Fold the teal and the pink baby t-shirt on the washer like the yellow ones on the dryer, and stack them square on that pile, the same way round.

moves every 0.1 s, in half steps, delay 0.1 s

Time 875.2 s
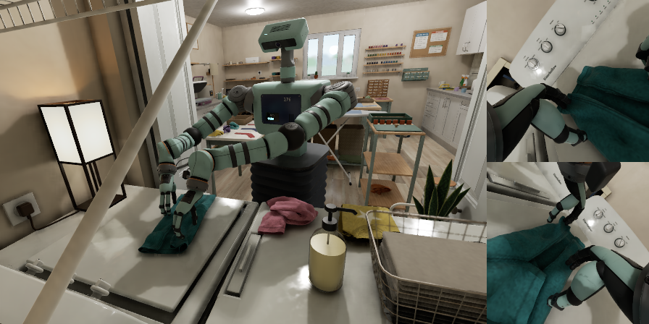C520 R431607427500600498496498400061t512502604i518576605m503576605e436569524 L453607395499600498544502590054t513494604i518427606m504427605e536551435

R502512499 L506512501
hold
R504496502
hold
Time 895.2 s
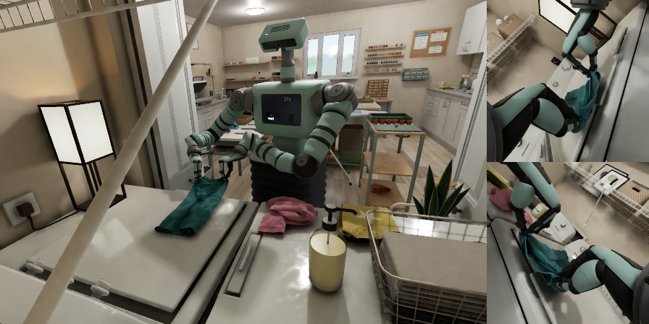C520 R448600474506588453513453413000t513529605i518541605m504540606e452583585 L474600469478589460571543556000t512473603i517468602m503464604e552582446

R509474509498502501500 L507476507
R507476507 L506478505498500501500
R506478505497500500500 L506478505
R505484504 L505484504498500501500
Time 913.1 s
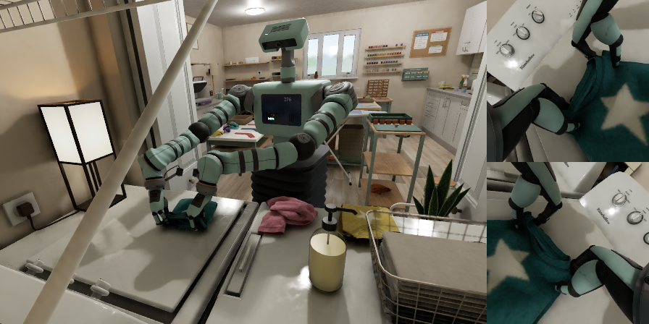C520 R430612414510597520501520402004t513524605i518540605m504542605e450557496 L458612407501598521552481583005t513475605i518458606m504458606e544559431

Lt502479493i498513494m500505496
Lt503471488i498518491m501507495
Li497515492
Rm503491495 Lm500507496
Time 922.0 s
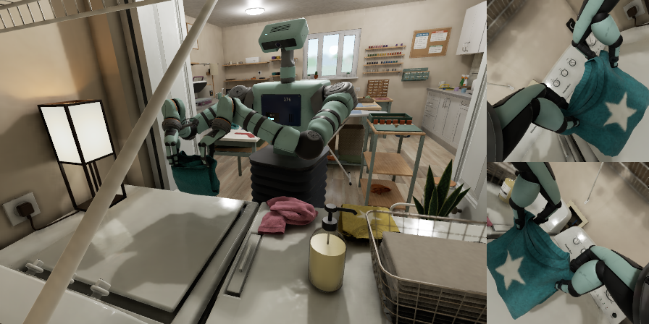C520 R440567433501599484500484401003t513526605i518541605m504542606e430561528 L468567426491599486552517584000t513471605i519460605m506460605e549555425

R521470488 L521468488
R524470486 L524472486
R524474486 L524474486
R524476486 L524478486
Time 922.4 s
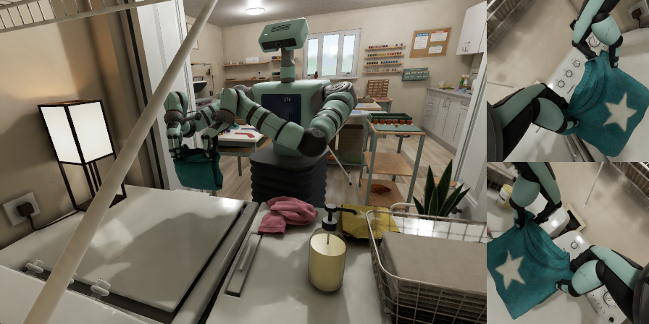C520 R443561431500599483500483401003t513526605i518541605m504542606e430557524 L472561423491598485552517583000t513471605i519460605m506460605e551553423

R521480488 L522482489
R519484492 L519484492497500500500
R512490496 L511490495
L504494499500500500500
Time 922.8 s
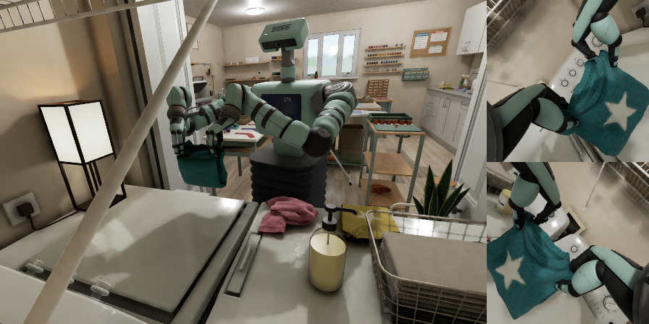C520 R448557428500599484500484401003t513526605i518541605m504542606e431554519 L476557420491598485552518583000t513471605i519460605m506460605e553552420

hold
hold
R503496500
hold
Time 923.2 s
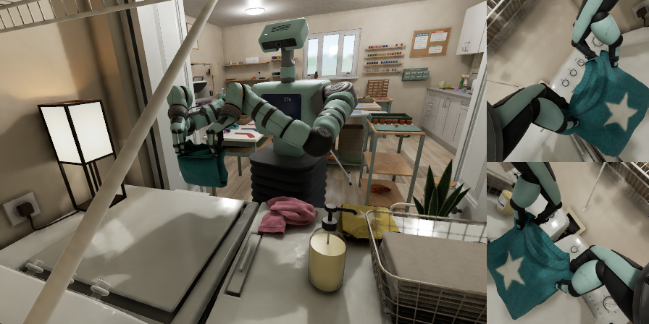C520 R448557428501599483500483401003t513526605i518541605m504542606e431554519 L476557420491598485552518583000t513471605i519460605m506460605e553552420

B499500506
B497500517
B495499528
L507496503 B493499539
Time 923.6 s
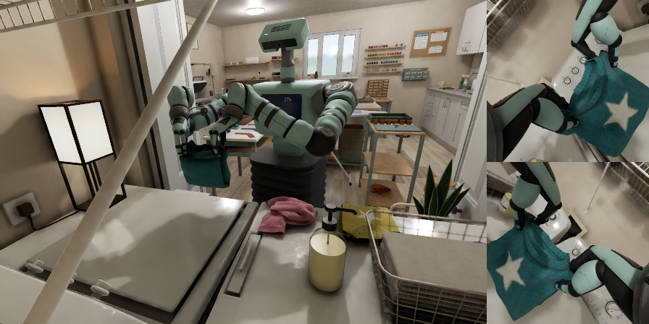C520 R451557425501599483504483401003t513526605i518541605m504542606e431554517 L480557418492598484549518585000t513471605i519460605m506460605e556552421

B491499549
B489499558
B488499565
B487498571
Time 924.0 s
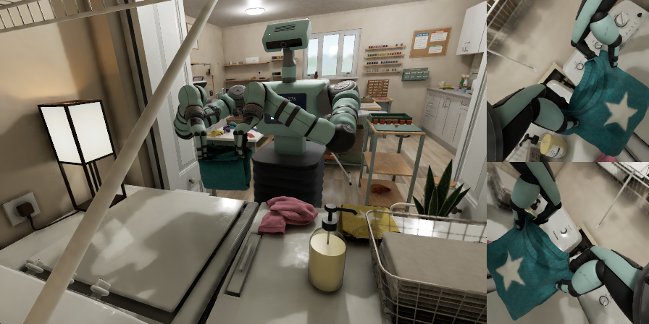C520 R470557414504599484519483403003t514526605i518541605m504541606e435554503 L499557412494598483535518592000t513471605i519460605m506460606e572552426

B487498575
B486498577
Li496517491 B486498577
B486498575
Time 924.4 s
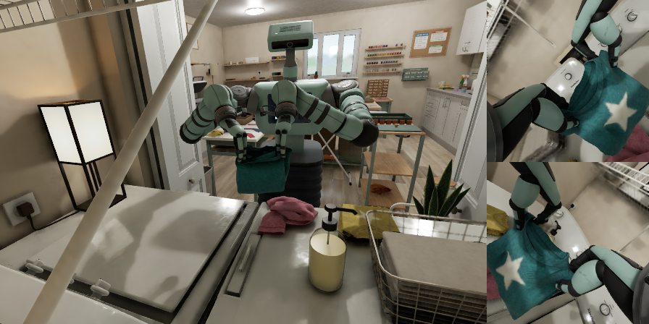C520 R500557404507599485541483410003t514526605i518541605m504541606e445554483 L528557409498598482514518597000t512471605i519460605m506460606e596552439

B487499571
B488499566
B490499559
B491499550
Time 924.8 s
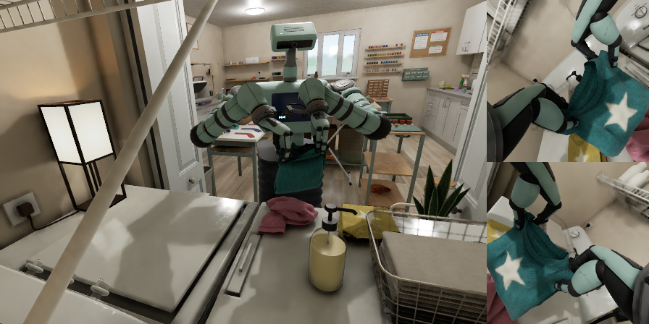C520 R529556402510599487559483421003t514526605i518541605m504541606e458554467 L556557413502598482493518598000t512471605i519460605m506460606e616552457

B493499540
B495499529
B497499518
hold
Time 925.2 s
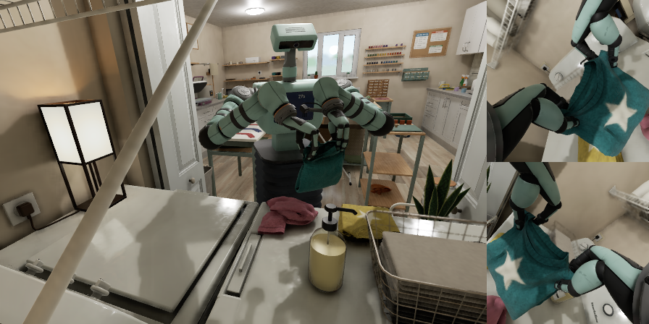C520 R543556403512599488567483428002t514526605i518541605m504540605e468554458 L569557416504598483482518597000t512471605i519460605m506460606e625552468

hold
hold
hold
hold
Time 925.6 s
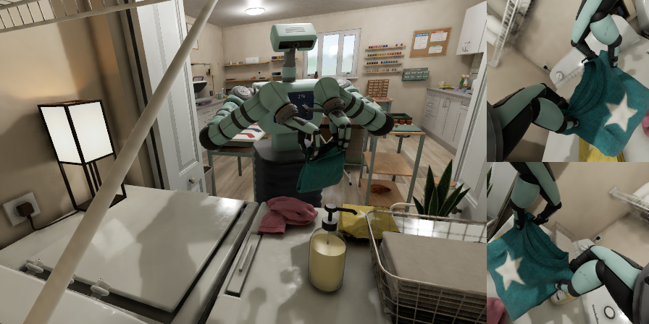C520 R544557402512599488568483428002t514526605i518541605m504540605e469554458 L569557416504598483481518597000t512471605i519460605m506460606e626552470

hold
R507496509500502500500 L509496507500502500500
R512496514500506500500 L515496508500506500500
R516498516500508500500 L521498507500508500500
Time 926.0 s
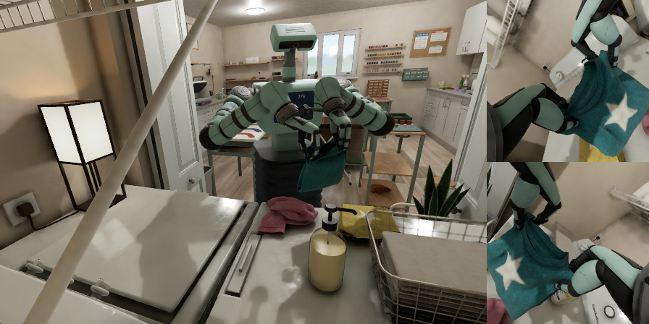C520 R545557403512599488567483427002t514526605i518541605m504540605e469554458 L570557417504598483483518597000t512471605i519460605m506460606e626552470

R518498517500508500500 L525498508500508500500
R520496519500510500500 L525498510502510500500
R521496521500510500500 L525496510502512500500
R521496521502512500500 L527496510500512500500
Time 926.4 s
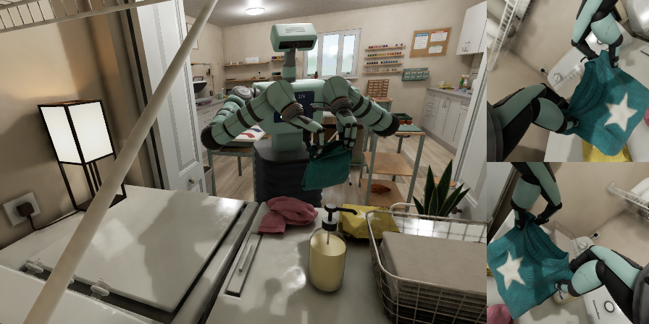C520 R548557407511599487561483423002t514526605i518541605m504540605e470553457 L575557418502599483490517598000t512471605i519460605m506460606e632554471

R523498521502512500500 L527498508500512500500
R523498521500512502500 L529500506502512500500
R525498522500514502500 L531500506502514500500
R525500522502514500500 L531498506502516500500
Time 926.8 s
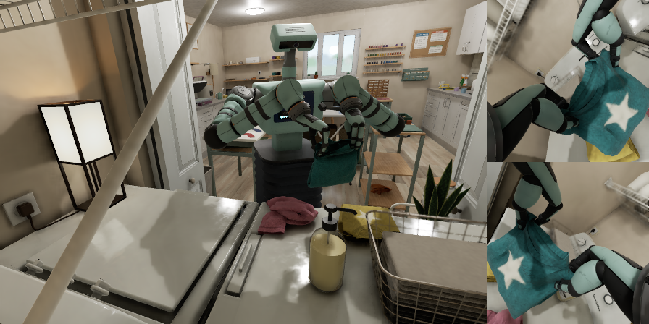C520 R553557411509599487554484417002t514526605i518541605m504540605e473552455 L581557419501599484499516599000t512471605i519460605m506460606e639555474

R525500522502514500500 L532498504502516500500
R527500522500516500500 L530500502500516500500
R526500520500516500500 L530500502500516500500
R526500518502516500500 L530500502502516500500
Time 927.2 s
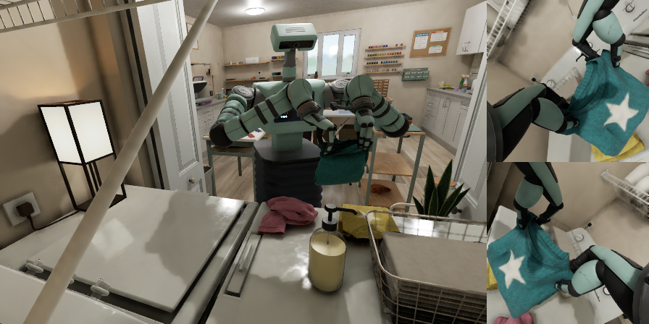C520 R559558415507599487544485411002t514526605i518541605m504541605e479551453 L588558419499599484512516598000t512471605i519460605m506460605e646557479

R526502516502516500500 L528502500502516500500
R526502514502516500500 L529502498502516500500
R525502512502516500500 L527502498500518500500
R525502510500516500500 L525502497500518500500
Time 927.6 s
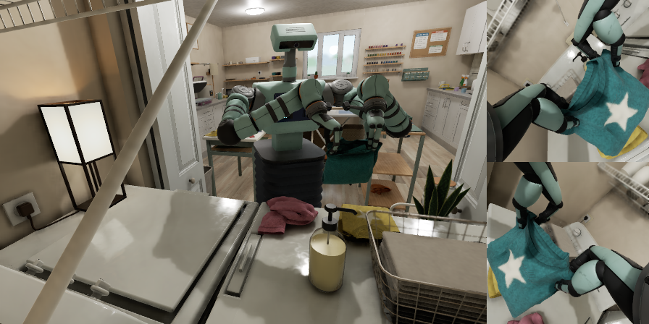C520 R565559418506599488532487406002t513526605i518541605m504541606e486549451 L594559419497599486524514596000t512471605i519460605m506460605e651559483

R523502507500518500500 L525502497502516500500
R521504507502518500500 L523506495502516500500
R522508505502516500500 L521510493500516500500
R520512505500516500500 L519512491500516500500
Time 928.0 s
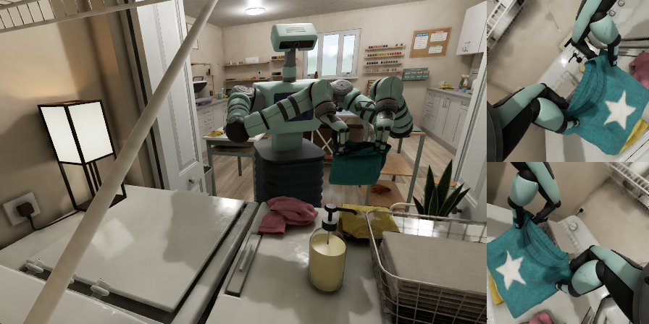C520 R570560419504599488519488403003t513526605i518541605m504541606e493547450 L600560417495599487536514592000t512471605i519460605m506460605e655561486

R518514504500516500500 L518514490502516500500
R518514504500514500500 L514514488502514500500
R516518504502514498500 L514518488500514498500
R516518502502514498500 L512518488500514498500
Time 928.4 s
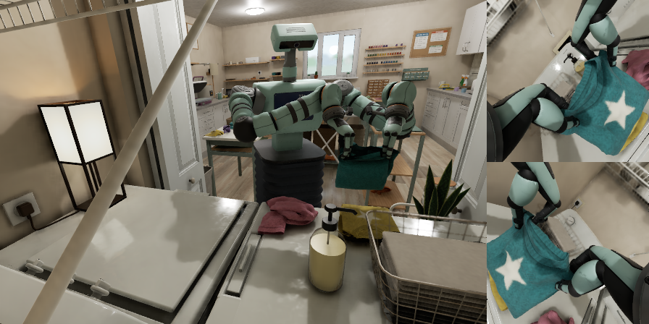C520 R575564419502599488508488401003t513526605i518541605m504541606e500546450 L604564414493599489547513588000t512471605i519460605m506460605e656563488

R516518502500512500500 L510516487500512500500
R512518502500512500500 L510516487500510500500
R512516502500512500500 L508516489500510500500
R510514501500510500500 L505514491502510500500
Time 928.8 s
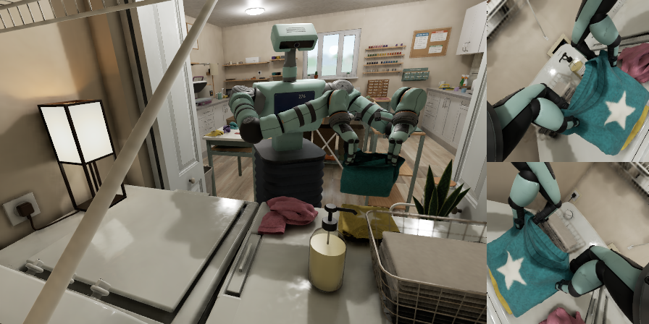C520 R578569419501599489498489401003t512526605i518541605m504541606e505548451 L606569411493599490554512583000t512471605i519460605m506460605e655564489

R508512501500508498500 L505512491502510500500
R506512501502508498500 L505510491500508498500
R506510501502508500500 L503508492500506498500
R502504502 L501504496
